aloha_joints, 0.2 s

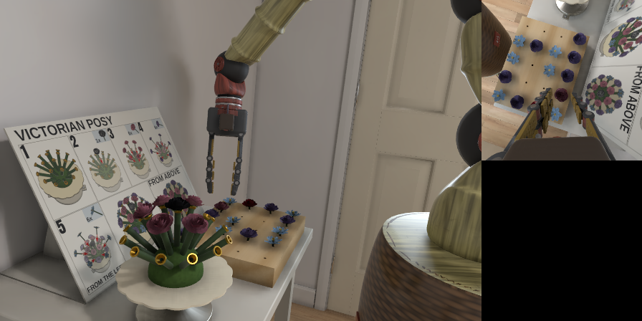R joints 30 14 31 92 15 52 -138, 507 -210 106, -3 25 -97, 99 12 1, 41. Torso joints 135. Base. Camera 368 641 390, 11 -96 -25, -99 -14 7
[0.525, 0.249, 0.538, 1.604, 0.262, 0.915, -2.400, 0.31, 0.135, 0.000, 0.000, 0.000]

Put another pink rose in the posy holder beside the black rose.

[0.522, 0.248, 0.540, 1.607, 0.263, 0.912, -2.398, 0.31, 0.135, 0.000, 0.000, 0.000]
